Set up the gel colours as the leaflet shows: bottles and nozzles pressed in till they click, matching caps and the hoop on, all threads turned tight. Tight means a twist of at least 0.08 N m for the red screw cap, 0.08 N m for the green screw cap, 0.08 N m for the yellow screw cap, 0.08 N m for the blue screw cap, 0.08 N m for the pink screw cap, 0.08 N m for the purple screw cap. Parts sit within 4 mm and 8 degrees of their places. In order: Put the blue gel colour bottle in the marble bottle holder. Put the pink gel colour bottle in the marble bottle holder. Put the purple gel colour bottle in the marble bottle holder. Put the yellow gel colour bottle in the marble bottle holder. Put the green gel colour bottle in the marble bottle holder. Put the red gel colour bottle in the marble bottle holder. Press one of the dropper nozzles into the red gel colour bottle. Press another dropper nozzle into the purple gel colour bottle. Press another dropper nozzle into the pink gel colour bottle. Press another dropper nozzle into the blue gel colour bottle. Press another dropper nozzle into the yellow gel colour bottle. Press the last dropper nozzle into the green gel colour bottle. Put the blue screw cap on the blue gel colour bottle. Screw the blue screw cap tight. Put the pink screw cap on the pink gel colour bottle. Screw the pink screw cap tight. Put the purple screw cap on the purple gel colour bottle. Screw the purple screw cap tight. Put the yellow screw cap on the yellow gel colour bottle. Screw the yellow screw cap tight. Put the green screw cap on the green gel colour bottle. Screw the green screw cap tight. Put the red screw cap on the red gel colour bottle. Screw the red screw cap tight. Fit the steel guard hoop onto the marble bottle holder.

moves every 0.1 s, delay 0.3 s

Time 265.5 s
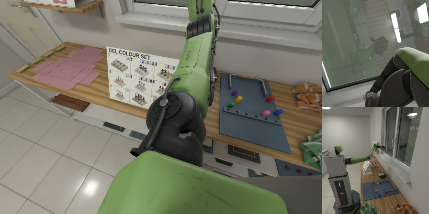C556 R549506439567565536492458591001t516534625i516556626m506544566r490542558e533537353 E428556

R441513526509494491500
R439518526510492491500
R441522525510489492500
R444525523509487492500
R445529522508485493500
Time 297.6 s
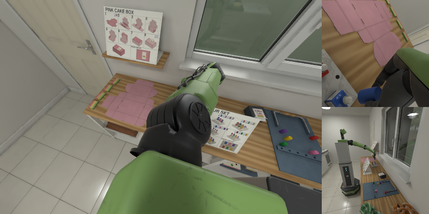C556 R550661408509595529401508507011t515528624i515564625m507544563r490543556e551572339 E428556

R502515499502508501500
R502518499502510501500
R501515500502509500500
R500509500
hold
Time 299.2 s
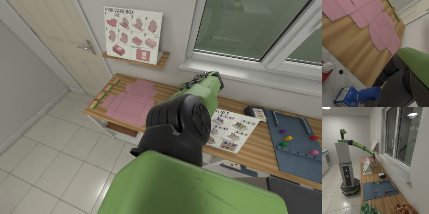C556 R551674407515594530406505533010t515529624i515564626m507544563r490543556e552581334 E428556

R500504500500504500500
R499503501498510498500
R498503501496516497500
R499503501495519497500
R499502501497521498500
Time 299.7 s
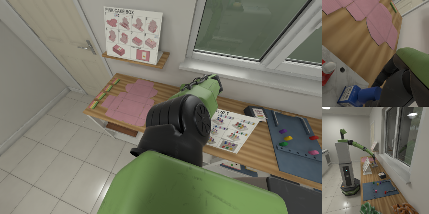C556 R551677408519594530409505541010t515529624i516564626m507544563r490543556e552581335 E428556

R500502501498526501500
R500502501499531504500
R501501500500528505500
R501501500501522506500
R501502500500518507500
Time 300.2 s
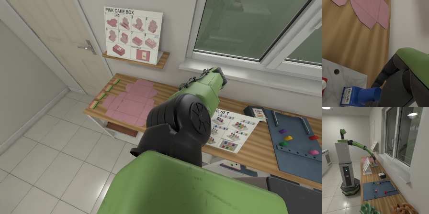C556 R551677408529595515432510572010t515528624i516562625m507544563r490543556e553574337 E428556

R501501499500516508500t504515496i501487496
R501501499500510505500t501505499i500496499
R501502499500504502500t500499500i500501500
Rt500498500i500502500
R500501499t501497500i501503500
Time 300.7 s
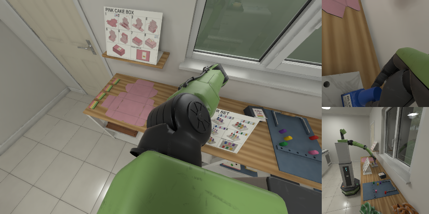C556 R551677408522597506461503592010t514528624i516563626m507544563r490543556e554573337 E428556

Rt501496500i501503500
Ri500505500m500499505r500498504
Ri499504500m500499506r500497506
Rm499500506r500498507
Rt501500500m499500506r500500506
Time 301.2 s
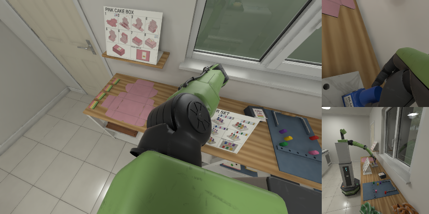C556 R551677407521598505462503593017t514524624i517567626m507544563r490543556e554573337 E428556

Rm500500505
Rm500499503
R499500499m500500502r500500501
R495500497
R491500494499500500500
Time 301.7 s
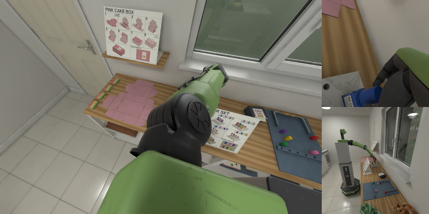C556 R551677407521598505462503593019t515523624i516571626m506543573r490540565e554573337 E428556

R493500488498501498500
R500500484496501497500
R508500493498500499500
R515499505
R521500507
